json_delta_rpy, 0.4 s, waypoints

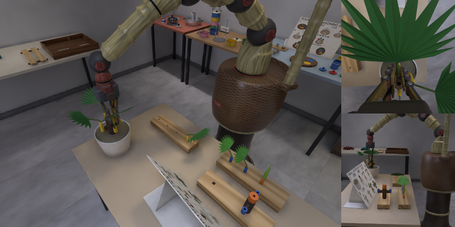R 780 -16 240, 0 1 -100, 95 30 1, 12. Camera 797 706 827, -30 -71 -64, -92 39 0

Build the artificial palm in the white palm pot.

{"arm": {"position": {"x": 2.4, "y": -2.3, "z": -10.6}, "rotation": {"roll": 0.2, "pitch": 0.2, "yaw": 0.0}, "grip": 0.06}}
